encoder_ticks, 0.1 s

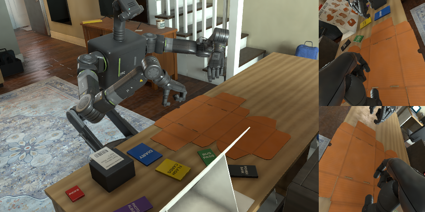R joints 86 38 -44 92 90 -90 -22, 555 -150 141, 0 -1 -100, 34 94 -1, 25, tips 16 19 107, 16 75 108, 6 43 74, -10 40 66, -22 39 60. L joints 89 41 -51 92 94 -85 -22, 556 150 140, 0 0 -100, -34 94 0, 26, tips 16 -19 106, 16 -75 107, 6 -44 74, -10 -40 66, -22 -39 60. Torso joints 141. Base. Camera 1235 -994 728, -59 65 -48, 76 65 -6
3022,2483,1543,3096,3072,1023,1802,25,16,19,107,16,75,108,6,43,74,-10,40,66,-22,39,60,3066,2511,1464,3094,3118,1079,1798,26,16,-19,106,16,-75,107,6,-44,74,-10,-40,66,-22,-39,60,141,0,0,2048

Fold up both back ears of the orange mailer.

3020,2486,1545,3099,3074,1023,1802,26,16,19,107,16,75,108,6,43,74,-10,40,65,-21,39,60,3068,2510,1464,3097,3117,1078,1801,26,16,-18,106,16,-75,107,5,-44,74,-10,-41,66,-22,-39,59,141,10,41,2022
